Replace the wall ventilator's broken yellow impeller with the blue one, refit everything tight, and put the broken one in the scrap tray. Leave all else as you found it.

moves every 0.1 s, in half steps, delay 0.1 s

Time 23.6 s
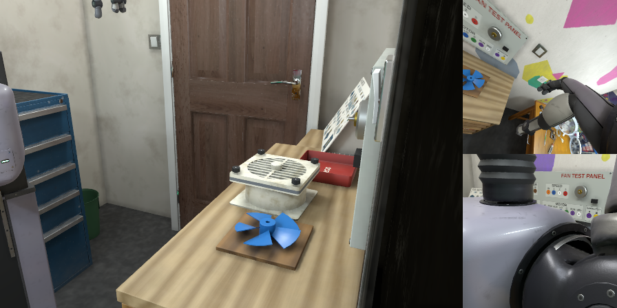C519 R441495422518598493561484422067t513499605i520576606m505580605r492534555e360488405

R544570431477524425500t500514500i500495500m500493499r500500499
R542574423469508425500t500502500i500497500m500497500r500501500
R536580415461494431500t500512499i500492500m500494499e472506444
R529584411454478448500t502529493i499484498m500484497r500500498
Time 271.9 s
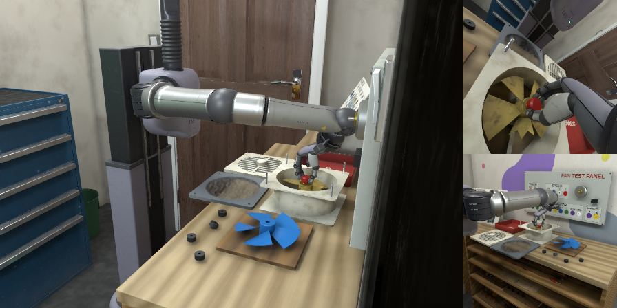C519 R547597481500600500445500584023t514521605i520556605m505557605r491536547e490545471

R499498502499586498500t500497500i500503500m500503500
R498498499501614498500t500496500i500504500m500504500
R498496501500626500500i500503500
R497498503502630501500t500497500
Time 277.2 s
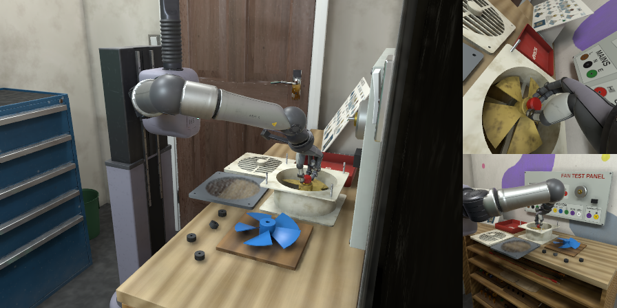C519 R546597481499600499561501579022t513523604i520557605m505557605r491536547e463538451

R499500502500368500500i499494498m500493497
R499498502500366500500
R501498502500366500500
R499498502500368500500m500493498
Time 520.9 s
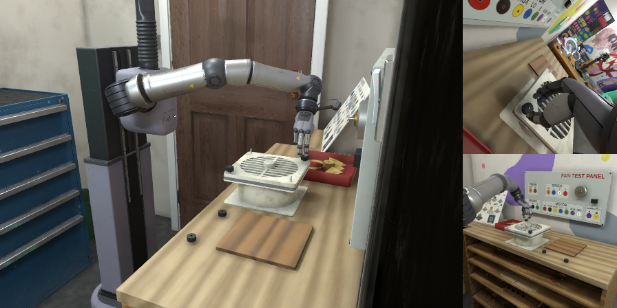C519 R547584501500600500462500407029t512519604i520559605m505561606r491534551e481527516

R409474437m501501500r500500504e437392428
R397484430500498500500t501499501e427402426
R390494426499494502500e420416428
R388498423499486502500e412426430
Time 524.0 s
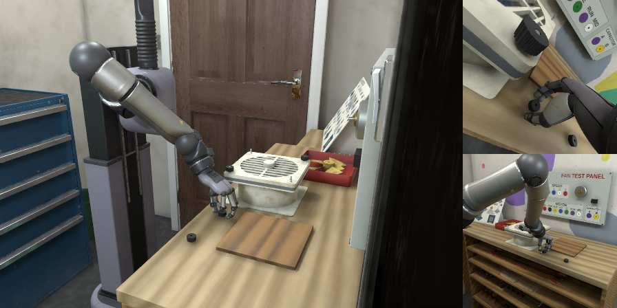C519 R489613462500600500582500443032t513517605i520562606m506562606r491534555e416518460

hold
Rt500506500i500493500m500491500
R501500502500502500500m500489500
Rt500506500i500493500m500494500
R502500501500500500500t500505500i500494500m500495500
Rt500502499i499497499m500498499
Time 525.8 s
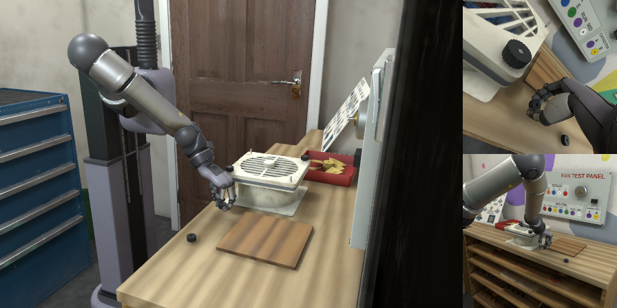C519 R489607462501600500582499443015t513524604i520552605m505552605r491534548e414513463

Rr500501499
hold
Rt499512496i499495498r500501499
Rm500493497
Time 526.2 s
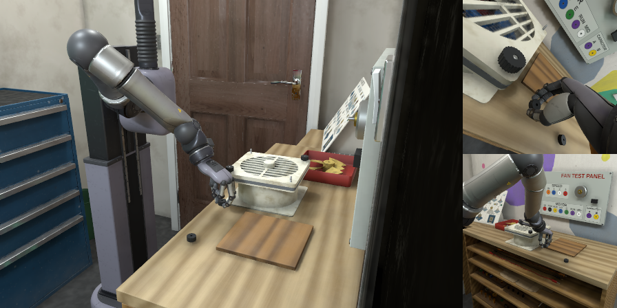C519 R489606462501600500582499443015t513524604i520552605m505552605r491536547e414512464

R506496500t500513496
R536474489499500502500
R570450478499498502500
R594434474499490502500e587434561
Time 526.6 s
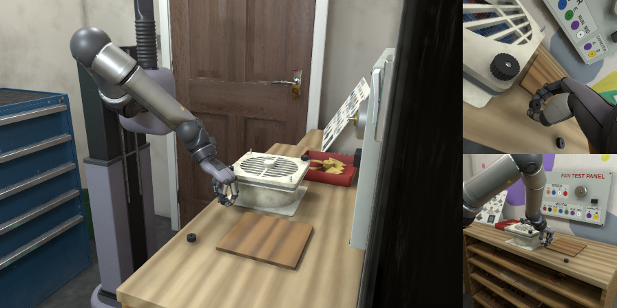C519 R494602459500600500582500443015t512524604i520552605m505552605r491536547e419508467

R599432480502480501500e588438572
R588436489501466498500e558466545
R574444496499456498500e506516487
R560452502499444498500
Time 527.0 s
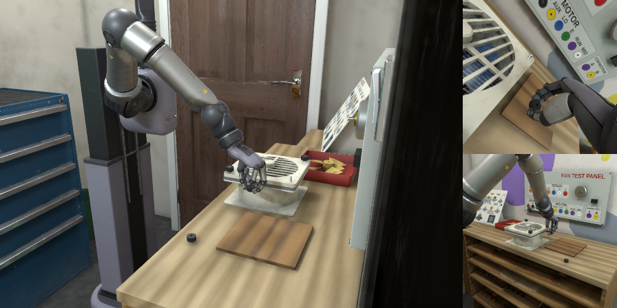C519 R511591457500600500591500459015t512524604i520552605m505552605r491536547e430502474

R550458506500434500500
R544458512500422500500
R543458518500412500500
R544458522500402500500
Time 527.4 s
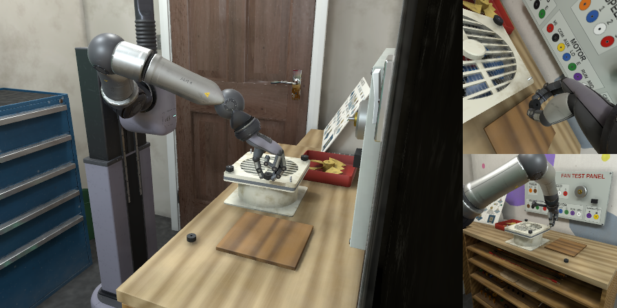C519 R519584458499600500600501502015t512524604i520552605m505552605r491536547e426518461

R547460524501394498500
R549468526501388498500
R548480528501388498500
R544496527501394498500
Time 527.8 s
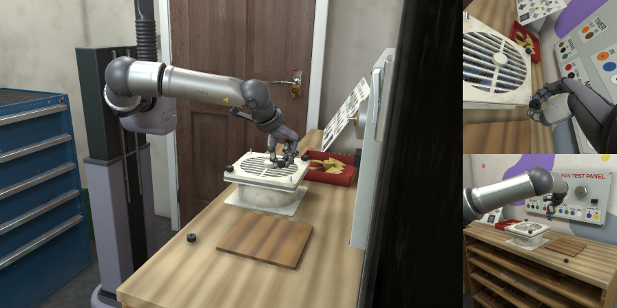C519 R528578462499600499577501563015t512524604i520552605m505552605r491536547e440528461

R537510523502406499500
R523520515501436498500
R510522509
R499514502
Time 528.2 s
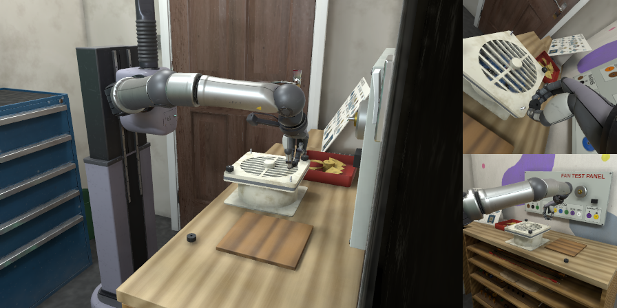C519 R533582465500600500543500590015t512524604i520552605m505552605r491536547e457535469

R498506501
hold
R499502502m499492496
R499500502500500500500
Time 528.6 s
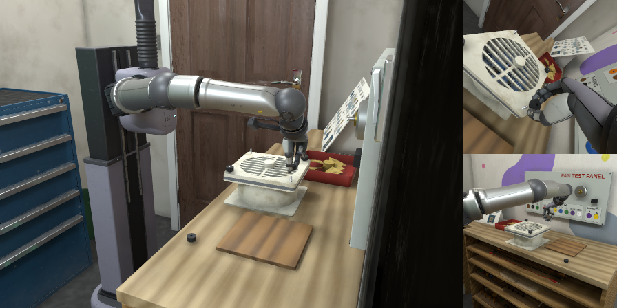C519 R533583465500600500543500590015t512524604i520552605m505552605r491536547e457536469

hold
hold
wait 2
Re499506498
Re500516494
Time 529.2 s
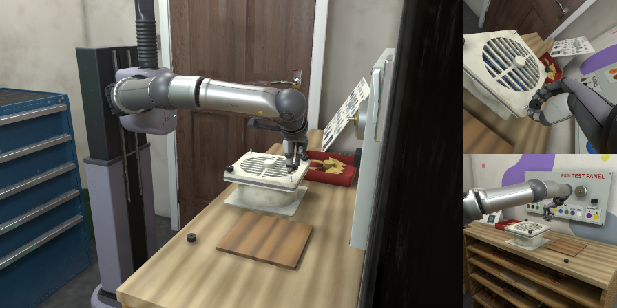C519 R533583465500600500543500591015t513524604i520552605m505551605r491536547e457536469

hold
Re498522493
hold
Re497518495
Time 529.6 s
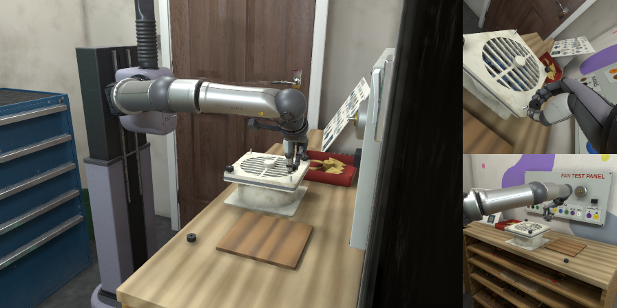C519 R533583465500600500542500591015t513524604i520552605m505551605r491536547e457540467

hold
hold
hold
hold
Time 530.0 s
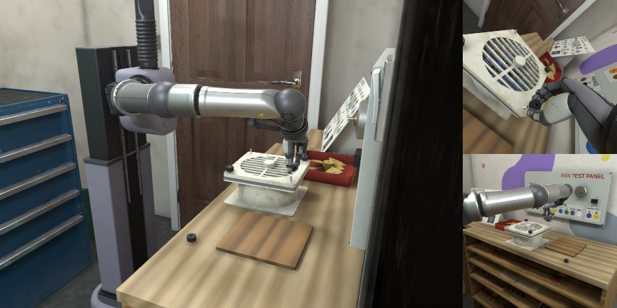C519 R533583465500600500543500590015t513524604i520552605m505551605r491536547e456541467

R497502503
R496508505
R496510505
R499510504
R499508502
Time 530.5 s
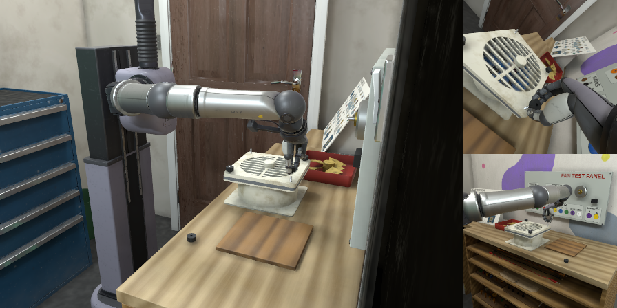C519 R533584465500600500542500591015t513524604i520552605m505551605r491536547e456541467

R499506502
R499506502
R499506502
R499508502
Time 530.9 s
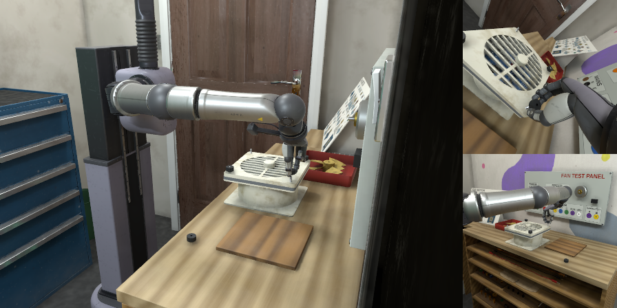C519 R533586465500600500543500591015t513524604i520552605m505551605r491536547e456542467

R499506504
R497504503
hold
Rt499513497i499496499
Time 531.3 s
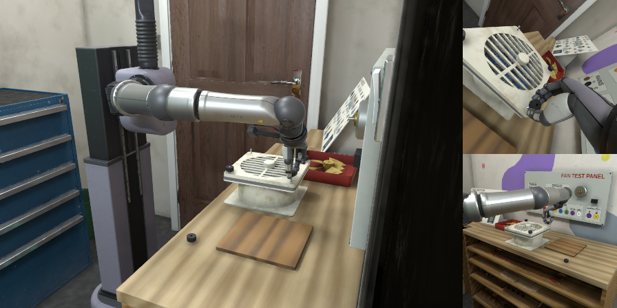C519 R533587465500600500543500591015t513524604i520552605m504551605r491536547e456542466

hold
hold
R499500502
R499504502500502500500
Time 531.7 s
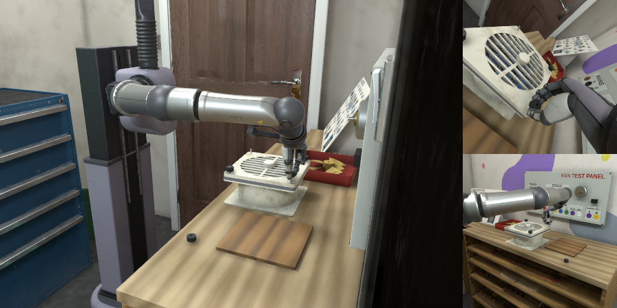C519 R533587465500600500543500590015t512525604i520552605m504552605r491536547e456543466

R499506502
R499506502500502500500
R501506502500502500500
R501506502500510500500
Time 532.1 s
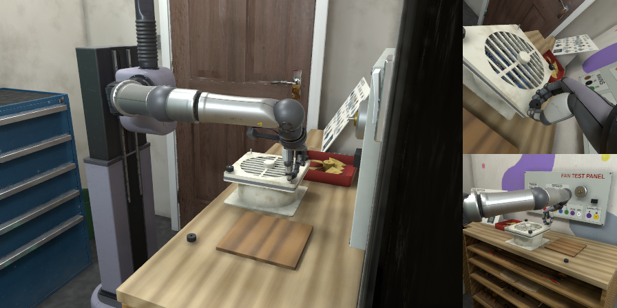C519 R533589465500600500544500590015t512525604i520552605m504552605r491536547e456543466

R499504502500546500500
R499500502498586499500
R498496501498614499500e403464454
R499498502501622498500
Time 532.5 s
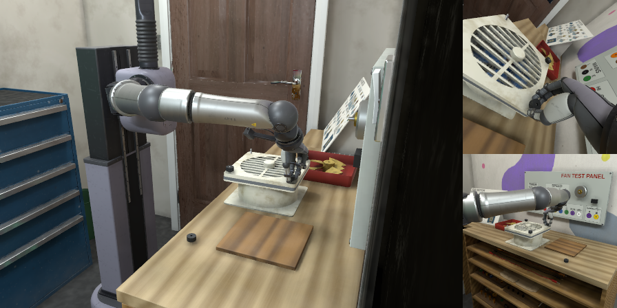C519 R533590465499600499571501571015t512525604i520553605m505552605r491536547e445539460

R499498502501616496500
R499498504501608496500e468438504
R499498504501600498500
R499498504501600498500e511436526
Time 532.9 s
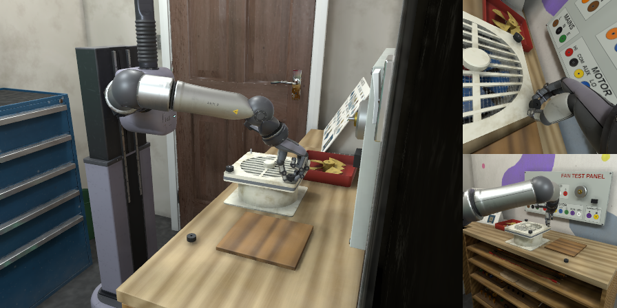C519 R533590465499600499600501508015t512525604i520552605m505552605r491536547e437529460

R499496502501604498500
R499498502501610498500
R499498502500618500500e560460552
R499496502500626500500t502511496i499494498
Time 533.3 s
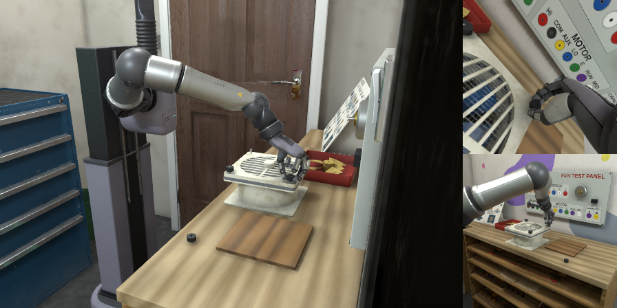C519 R533590465500600501585501447015t511525604i520552605m505553605r491536547e444519467

R499496502498630499500
R499496502498630499500e589502568
R499496504498630499500
R499498504498630499500
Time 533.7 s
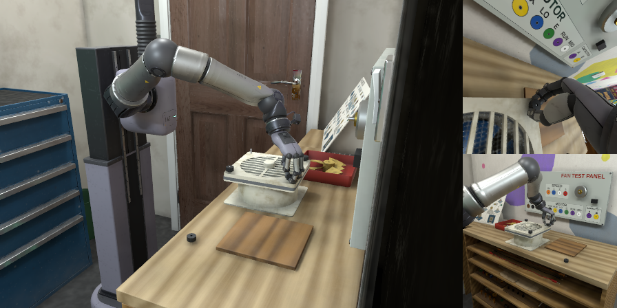C519 R533590465500600500521501402015t512524604i520552605m505551605r491536547e459519479

R499496504498628499500t501513496i500496499e584556565
R499496504500626500500
R499496504500610500500
R499496504500590500500
